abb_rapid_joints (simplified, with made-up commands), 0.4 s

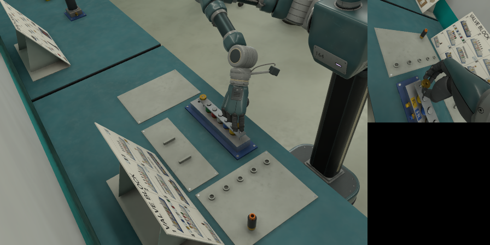R joints 113 43 -119 127 -118 45 -122, 456 -20 917, 0 0 -100, 78 63 0, 18, tips 14 28 124, 24 62 126, 6 60 125, -10 43 56, -22 41 51. Torso joints 630. Base. Camera 957 577 1733, -31 -63 -71, -84 54 -11
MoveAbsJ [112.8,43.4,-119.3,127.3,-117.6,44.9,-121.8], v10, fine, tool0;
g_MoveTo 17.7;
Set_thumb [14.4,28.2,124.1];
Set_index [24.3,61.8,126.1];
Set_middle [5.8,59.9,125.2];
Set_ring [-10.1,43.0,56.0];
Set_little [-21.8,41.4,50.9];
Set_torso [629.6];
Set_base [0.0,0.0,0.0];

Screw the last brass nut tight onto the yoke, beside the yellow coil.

MoveAbsJ [111.8,43.4,-119.5,127.2,-119.0,44.7,-121.2], v20, fine, tool0;
g_MoveTo 2.7;
Set_thumb [16.2,46.0,118.5];
Set_index [22.1,50.8,122.6];
Set_middle [5.7,53.7,122.4];
Set_ring [-10.2,43.3,55.8];
Set_little [-21.4,41.4,50.9];
Set_base [0.0,-0.1,0.0];
